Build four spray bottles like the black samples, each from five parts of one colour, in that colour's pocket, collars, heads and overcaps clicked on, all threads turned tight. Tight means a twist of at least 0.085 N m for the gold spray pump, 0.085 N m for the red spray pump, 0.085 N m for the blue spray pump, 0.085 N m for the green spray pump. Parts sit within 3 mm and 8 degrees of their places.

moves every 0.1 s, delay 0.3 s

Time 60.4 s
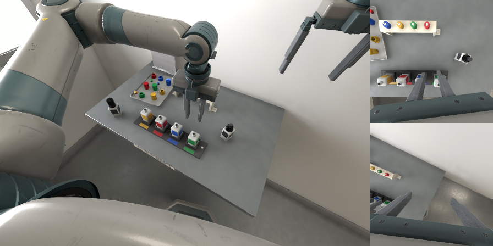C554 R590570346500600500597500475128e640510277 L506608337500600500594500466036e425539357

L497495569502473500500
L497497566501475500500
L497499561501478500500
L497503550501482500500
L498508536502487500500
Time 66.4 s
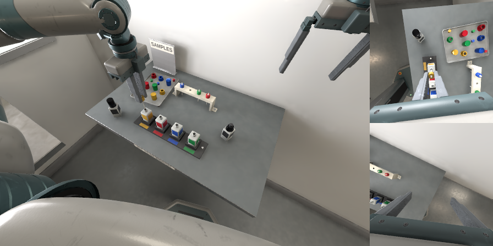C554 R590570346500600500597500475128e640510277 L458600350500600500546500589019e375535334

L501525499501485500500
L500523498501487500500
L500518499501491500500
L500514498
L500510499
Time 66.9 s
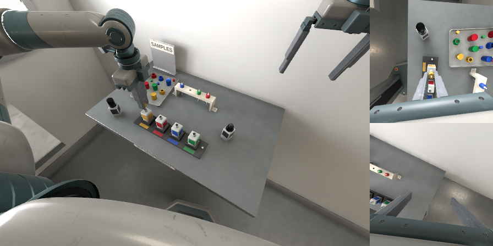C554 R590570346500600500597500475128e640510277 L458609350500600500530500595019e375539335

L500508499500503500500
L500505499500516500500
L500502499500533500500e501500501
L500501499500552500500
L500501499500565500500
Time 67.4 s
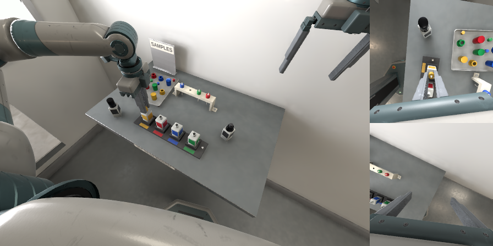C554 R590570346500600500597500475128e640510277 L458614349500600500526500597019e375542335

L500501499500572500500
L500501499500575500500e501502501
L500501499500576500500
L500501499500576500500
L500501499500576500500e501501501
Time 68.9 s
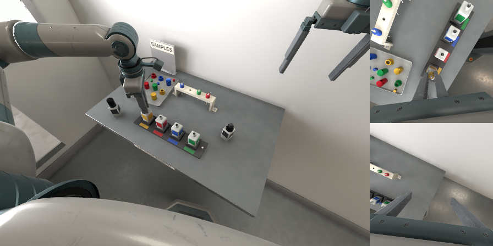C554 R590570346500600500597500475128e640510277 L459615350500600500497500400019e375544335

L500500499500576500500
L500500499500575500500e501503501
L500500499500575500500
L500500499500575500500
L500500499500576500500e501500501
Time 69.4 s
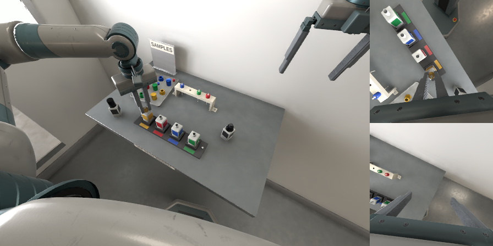C554 R590570346500600500597500475128e640510277 L459615350500600500411500455019e375544335

L500500499500576500500
L500500499500574500500
L500500499500564500500
L500500499500551500500
L500500499500532500500
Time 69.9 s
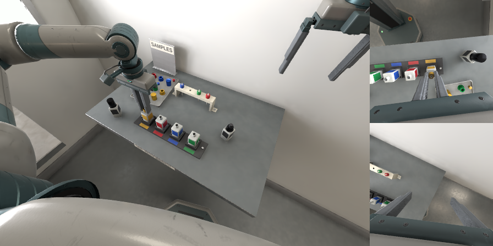C554 R590570346500600500597500475128e640510277 L459615350500600500417500556019e375545336

hold
L500500499500506500500
hold
hold
hold
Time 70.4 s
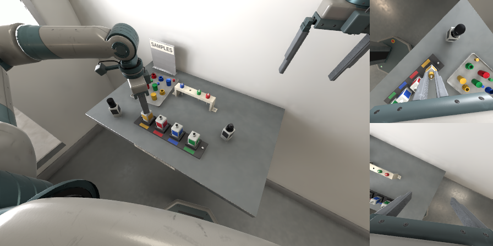C554 R590570346500600500597500475128e640510277 L459615350500600500460500592019e375546336

L500500499500500500512
hold
hold
hold
L500498499501491500500e499498500
L500499499501476500500
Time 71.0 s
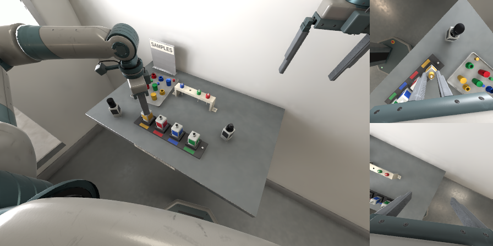C554 R590570346500600500597500475128e640510277 L459616349500600500462500592031e375546336

L500499499500458500500
L500499499500443500500e501498501
L500499499500433500500
L500499499500428500500
L500499499500427500500e502498501
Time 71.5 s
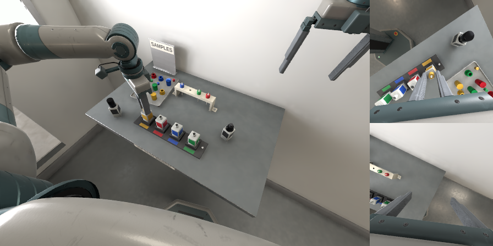C554 R590570346500600500597500475128e640510277 L459615350500600500437500577031e375545336

L500499499500426500500
L500499499500426500500
L500499499501426500500
L500499499500426500500e502498501
L500499499500426500500
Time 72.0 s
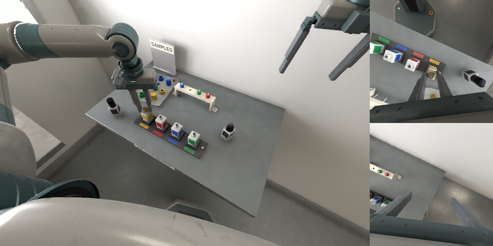C554 R590570346500600500597500475128e640510277 L459615350500600500401500488031e375544335

L500499499500426500500
L500499499500426500500
L500499499500426500500e502497501
L500499499500426500500
L500499499500427500500
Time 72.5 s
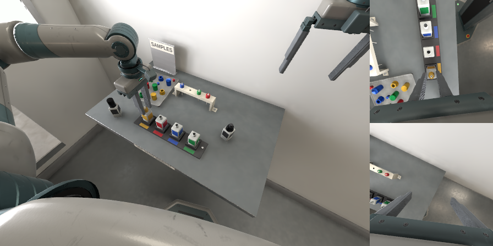C554 R590570346500600500597500475128e640510277 L459615350500600500461500408031e375544335

L500499499500427500500
L500499499500426500500
L500499499500426500500e501497501
L500500499500426500500
L500499499500426500500
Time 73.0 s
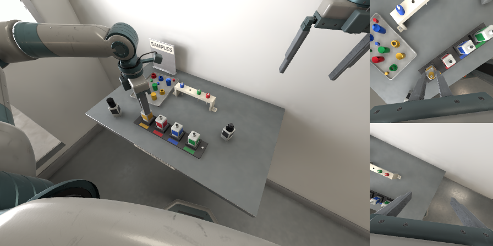C554 R590570346500600500597500475128e640510277 L459615350500600500560500420031e375543335

L500499499500426500500
L500499499500426500500
L500499499500432499500e501498500
L500499499500443499500
L500499499500460500469
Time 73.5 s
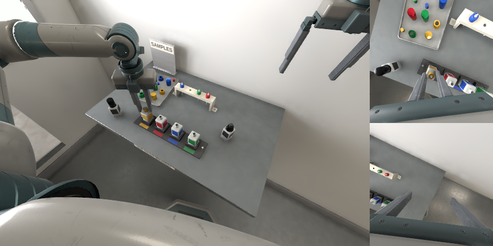C554 R590570346500600500597500475128e640510277 L459615350500600500599500512031e375543335

L500499498500477500500
hold
hold
L500500499500508500500
L500500499500524500500
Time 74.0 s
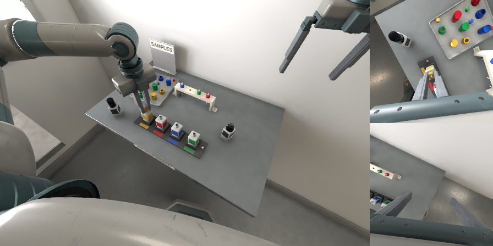C554 R590570346500600500597500475128e640510277 L459615350500600500572500570019e375542335

L500500499500542500500
L500500499500558500500
L500500499500567500500e501500501
L500500499500572500500
L500500499500574500500
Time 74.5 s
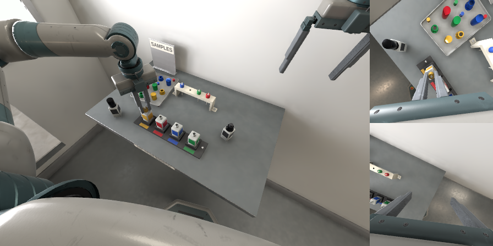C554 R590570346500600500597500475128e640510277 L459615350500600500588500547019e375543335

L500500499500574500500
L500500499500574500500e501500501
L500500499500574500500
L500500499501574500500
L500500499501574500500
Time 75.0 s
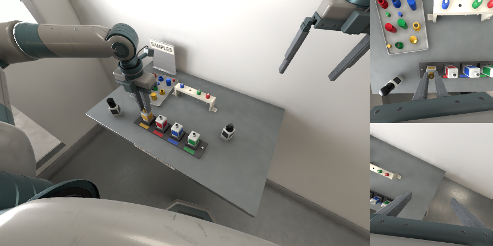C554 R590570346500600500597500475128e640510277 L459615350500600500587500450019e375544335

L499500499501574500500e502501501
L499500499500574500500
L499500499501574500500
L499500499501574500500
L500500499501574500500e501501501
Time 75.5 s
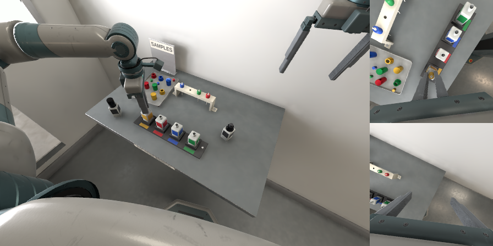C554 R590570346500600500597500475128e640510277 L459615350500600500501500400019e375544335

L500500499501574501500
L500500499501575501500
L500500499500575500500
L499500500500574500500e499502500
L499500500500574500500
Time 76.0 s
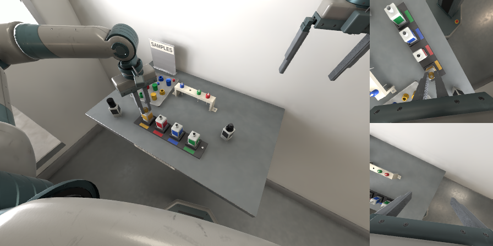C554 R590570346500600500597500475128e640510277 L459616349500600500414500449019e375544335

L500500499500574500500
L500500499500574500500e501499501
L500500499500568500500
L500500499500558500500
L500500499500541500500
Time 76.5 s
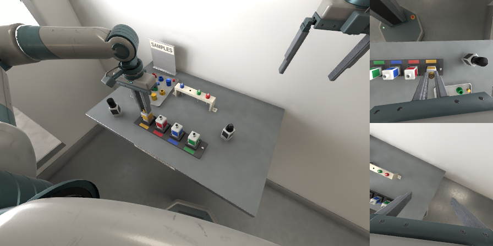C554 R590570346500600500597500475128e640510277 L458616349500600500413500550019e375546335

L500500499500523500500
hold
hold
hold
hold
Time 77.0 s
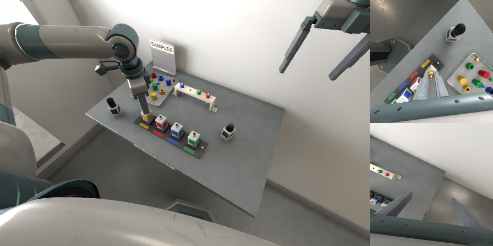C554 R590570346500600500597500475128e640510277 L458616349500600500462500592019e375545336

L500500499500500500512
hold
hold
hold
L500498499500491500500
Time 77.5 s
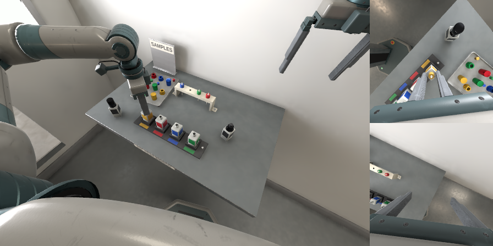C554 R590570346500600500597500475128e640510277 L458616349500600500463500593031e375545335

L500498499500475500500
L500499499500457500500
L500499499500442500500e499498500
L500500499501433500500
L500499499501429500500
L500499499500428500500
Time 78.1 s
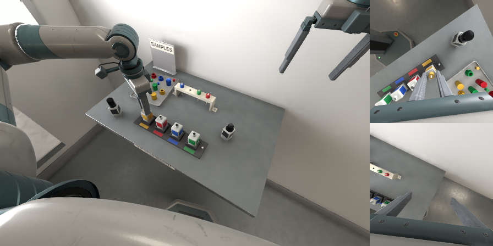C554 R590570346500600500597500475128e640510277 L458616349500600500437500578031e375545335

L500499499500428500500e501499501
L500499499500427500500
L500499499500427500500
L501499499500427500500e503499502
L500499499500426500500
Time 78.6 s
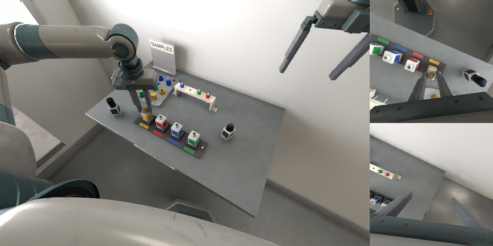C554 R590570346500600500597500475128e640510277 L458616349500600500401500490031e375545335

L500499500500425500500
L500500499500424500500e502498501
L500499499500426500500
L500499499500436500500
L500499499500450500469
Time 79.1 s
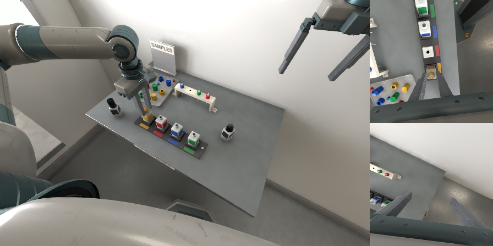C554 R590570346500600500597500475128e640510277 L459616350500600500459500409031e375545335

L500499499500469500500
hold
hold
L500500499500503500500
L500500499500518500500
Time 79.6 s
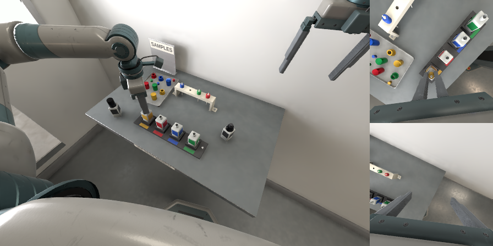C554 R590570346500600500597500475128e640510277 L459616350500600500533500405019e375544335

L500500499500535500500
L500500499500553500500e501500501
L500500499500564500500
L500500499500570500500
L500500499500572500500
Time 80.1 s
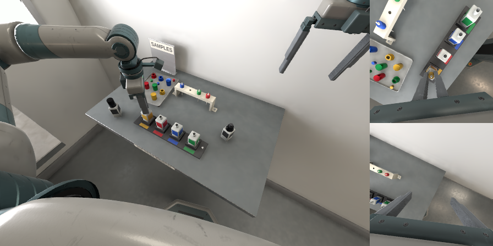C554 R590570346500600500597500475128e640510277 L459616350500600500513500401019e375545335

L500500499501573500500e502500501
L500499499501573500500
L499499499501573500500
L499499499500572500500
L499499499500572500500e502501501
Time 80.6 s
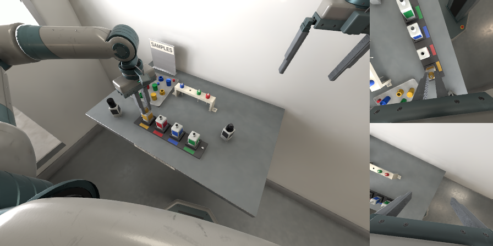C554 R590570346500600500597500475128e640510277 L459616350500600500424500435019e375545336

L499499499500573500500
L500499499501573500500
L500499499501574500500e502499501
L500500499501568500500
L500500499500559500500
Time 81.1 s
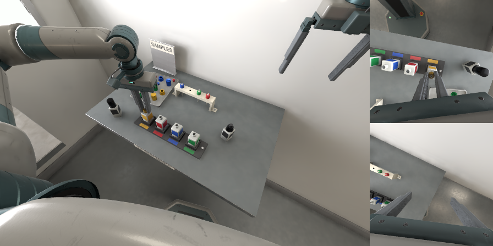C554 R590570346500600500597500475128e640510277 L458616350500600500405500531019e375545335

L499499499500542500500
L500499499500525500500
hold
hold
hold
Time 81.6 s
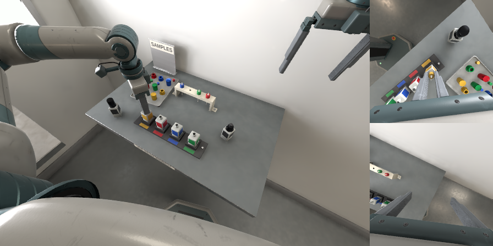C554 R590570346500600500597500475128e640510277 L458616349500600500458500591020e375545335

hold
L500499499500500500512
hold
hold
hold
L500496499
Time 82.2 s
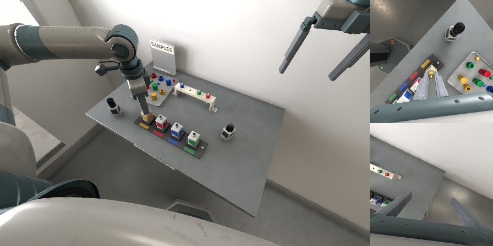C554 R590570346500600500597500475128e640510277 L459616349500600500463500593020e375545335

L500490499
L503482500500497500500
L508476502500492500500
L521476506500479500503
L537480512500463501500e537484525
L552486516500448501500e553485533
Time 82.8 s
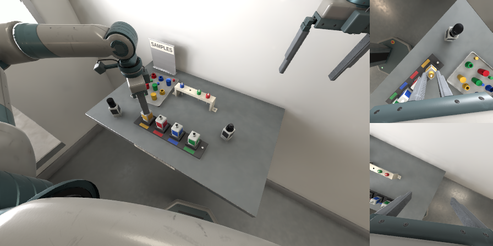C554 R590570346500600500597500475128e640510277 L459614350500600500462500593031e375544335

L559491518500438500500e559486533
L561494519500433500500e559488530
L559496519501429500500
L559497518501427500500
L559497518501426500500
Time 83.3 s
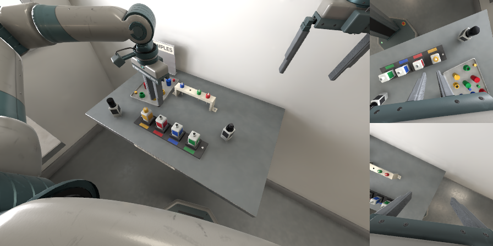C554 R590570346500600500597500475128e640510277 L473606355500600499421500561034e389538344

L559498518501426499500e561494517
L560498519501426499500e562493514
L560499519501428499500e563493511
L560501519501432500500e562495508
L553504517501442500500e557500506
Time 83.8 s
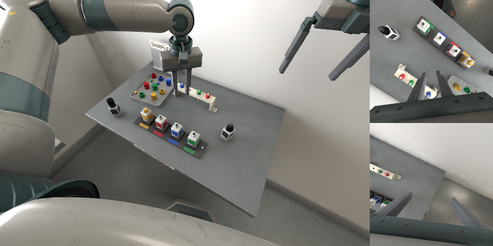C554 R590570346500600500597500475128e640510277 L498605363499600499406499465034e413535354

L541508513501456499500e545504504
L526511508501471499500e528505502
L512512504501484499500e513506501
L504509501501492499500e507506501
L500505500
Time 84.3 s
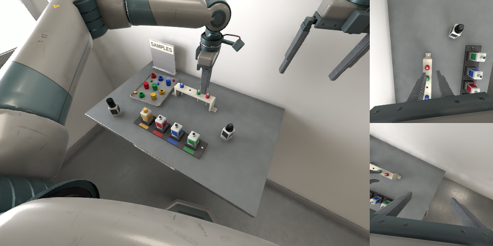C554 R589570345500600500597500475128e639510277 L520607370499600499469499405034e437533357

hold
hold
hold
hold
hold
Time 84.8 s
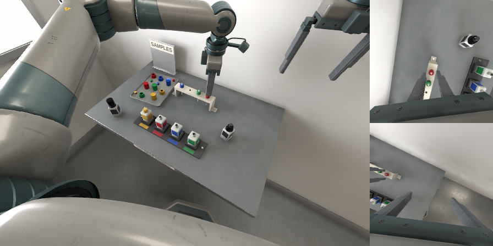C554 R590570345500600500597500475128e640509277 L524610371500600500484500401034e440534357

hold
L498499500
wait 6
L499502499
L499505498
L499511498
L500514499
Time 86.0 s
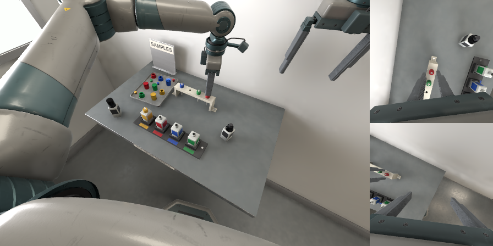C554 R589570345500600500597500475128e639510277 L524610371500600500484500401034e440534357

L500515499
L500512499
L499509499
L499506499
hold
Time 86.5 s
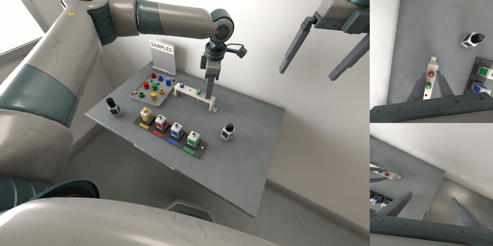C554 R590570345500600500597500475128e639510277 L524615371500600500484500401034e440537358

L499501499500500500466
hold
L499499499
hold
L499498499
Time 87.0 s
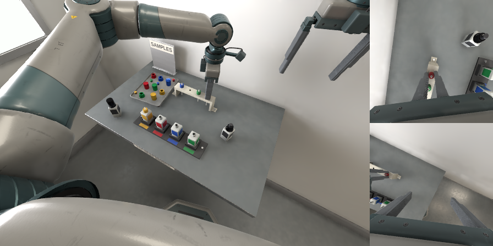C554 R589570345500600500597500475128e639510277 L524618371500600500484500401019e440539358

L499492499500499500500
L499484499500496500500
L499470499500484500500
L498459499500471500500e499474496
L494456496500463500500
L487461492500459500500
L474471483500452500500
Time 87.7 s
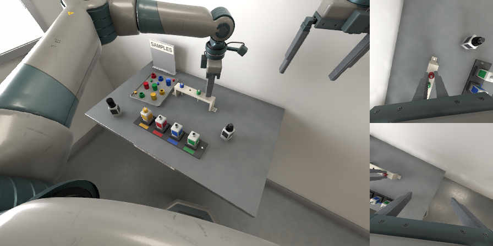C554 R589570345500600500597500475128e639510277 L524612371500600500493500400019e440537357

L463479476500444500500e463476492
L454485471499438500500e457472489
L452489469499435500500e455473487
L451491468499433500500e454478486
L451493468499431500500e454480484
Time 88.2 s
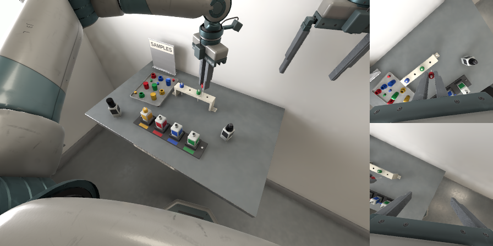C554 R589570345500600500597500475128e639509277 L516599366500600501556501417019e433525355

L449493467499430500500e452481481
L447493466499429500500e451483479
L446494465499432500500e450485477
L446496465499435500500e450488475
L452500468499445500500e456493477
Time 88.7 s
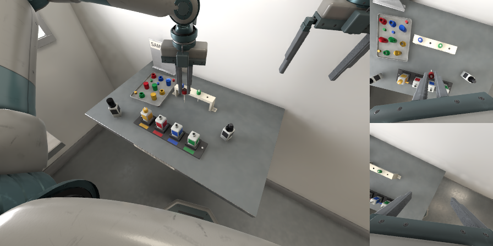C554 R590570346500600500597500475128e640510277 L496595354500600501600500498019e414515349

L462505474499458500500e465498482
L475509483499472500500
L487510491499484501500
L495508496
hold
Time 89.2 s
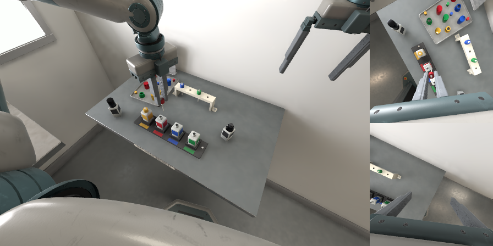C554 R590570346500600500597500475128e640510277 L477595342501600500571499570019e395510339

hold
hold
hold
hold
hold
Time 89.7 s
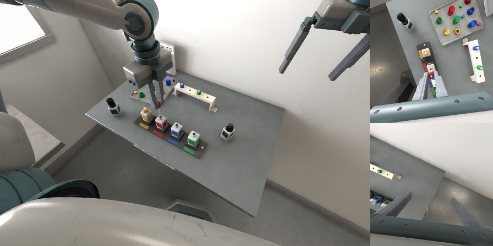C554 R590570346500600500597500475128e640510277 L475598340499600500564501577019e392511338

hold
hold
hold
L500500498
hold
hold
L500499499
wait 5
L499501499
L499502499
L498505499
L499508499501499499500
L499513498501496499500
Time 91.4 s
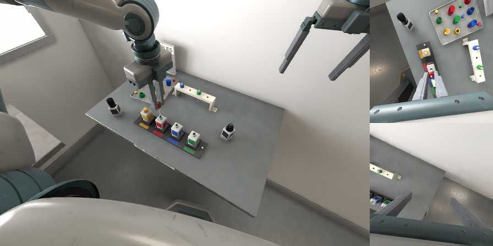C554 R590570346500600500597500475128e640510277 L475598340500600500564501577019e392511339

L499518498500491500500
L499522498500485500500
L500525499500481500500
L500524499500481500500
L500523499500484500500
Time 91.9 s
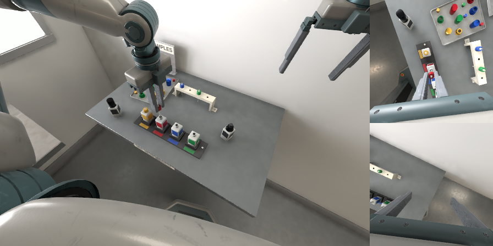C554 R590570346500600500597500475128e640510277 L474602340500600500561500579019e392513339

L500518499500490500500
L500515499
L499511499501498500500
L499508499501502500500
L500504499501516499500e501502501
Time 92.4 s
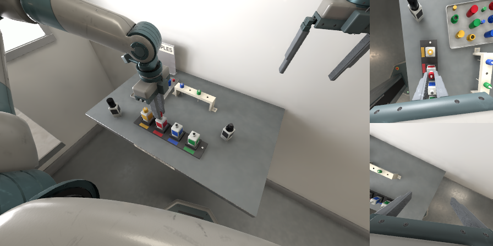C554 R590570346500600500597500475128e640510277 L475612340500600500541500591019e394518342

L500502499500533500500e500501501
L500502499500552500500
L500502499500564500500
L500502499500572500500e499508502
L500502499500575500500
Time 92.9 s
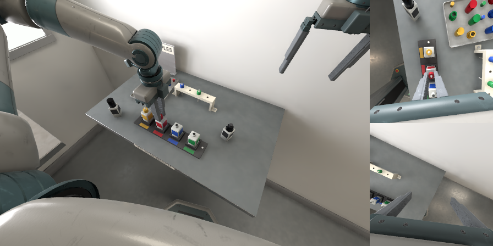C554 R590570346500600500597500475128e640510277 L474615340500600501552500585019e394519343

L500502499500576500500
L500502499500576500500e500507502
L500502499500576500500
L500502499500577500500
L500502499500577500500e501507502
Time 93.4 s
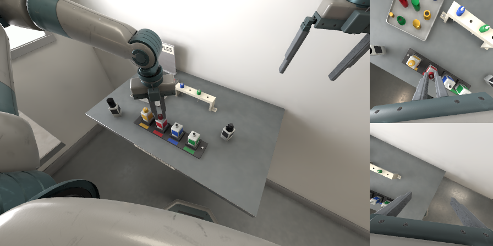C554 R590570346500600500597500475128e640510277 L475615340500600500600500506019e394521343

L500502499500577500500
L500502499500576500500e499504501
L500502499500576500500
L500502499500576500500
L500502499500576500500e500506502
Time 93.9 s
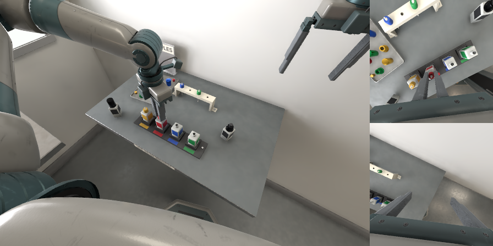C554 R590570346500600500597500475128e640510277 L475615340500600500553500415019e393523344

L500502499500576500500
L500502499500577500500
L500502499500577500500e498505501
L499502499500577500500
L499502499500576499500
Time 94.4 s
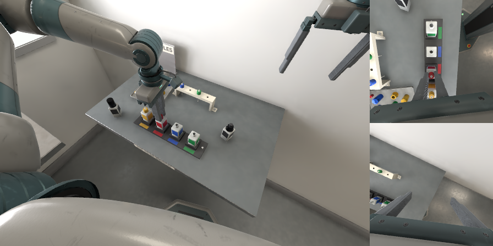C554 R590570346500600500597500475128e640510277 L475615340500600500452500412019e393525344

L499502499500576500500e498506501
L499502499500576500500
L500502499500577500500
L500502499500577500500e500506502
L499502499500575500500
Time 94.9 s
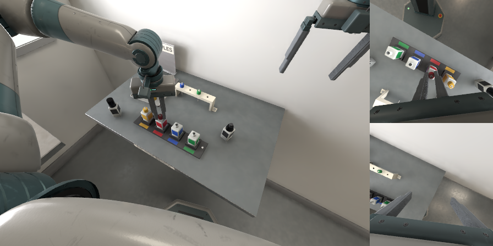C554 R590570346500600500597500475128e640510277 L475615340500600500400500500019e392527344

L499502499500565500500
L499501499500552500500e499502500
L500501499500533500500
hold
hold
